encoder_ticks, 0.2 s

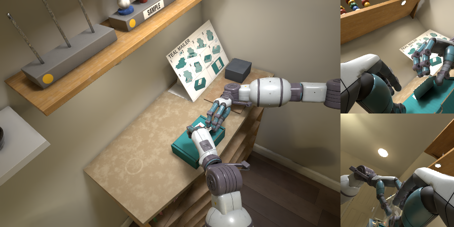R joints 79 38 -63 75 -10 71 84, 716 -45 982, -22 90 -38, 2 40 92, 26, tips 22 35 153, 30 81 155, 6 82 154. L joints 46 26 -23 127 16 -58 17, 719 66 1000, 57 -22 -79, -72 34 -61, 30, tips 21 -33 154, 29 -83 155, 6 -83 155. Torso joints 448. Base. Camera 381 412 1722, 54 -39 -74, -70 -70 -14
2945,2486,1327,2900,1930,2857,3007,26,22,35,153,30,81,155,6,82,154,2566,2342,1787,3498,2233,1390,2243,30,21,-33,154,29,-83,155,6,-83,155,448,0,0,2048

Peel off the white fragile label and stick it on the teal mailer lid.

2945,2486,1327,2900,1930,2857,3007,26,21,35,153,30,82,155,6,82,155,2499,2260,1794,3524,2063,1421,2287,30,21,-33,154,29,-83,155,6,-83,154,448,0,0,2048
